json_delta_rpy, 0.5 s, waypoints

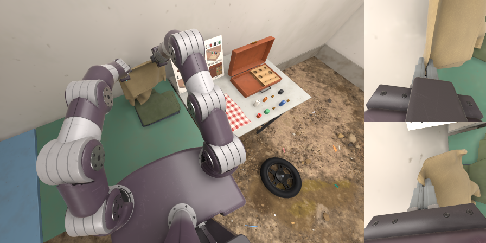R 721 -173 312, 72 4 -70, -70 -5 -72, 4. L 700 35 307, 71 5 -71, -71 -5 -71, 7. Base. Camera 5 -27 898, 42 -18 -89, -40 -92 0

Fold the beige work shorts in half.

{"right": {"position": {"x": -18.9, "y": 19.1, "z": 25.0}, "rotation": {"roll": -0.2, "pitch": -0.4, "yaw": 0.3}, "grip": 0.00}, "left": {"position": {"x": -18.9, "y": 19.1, "z": 25.0}, "rotation": {"roll": 0.1, "pitch": 0.4, "yaw": 0.2}, "grip": 0.06}}
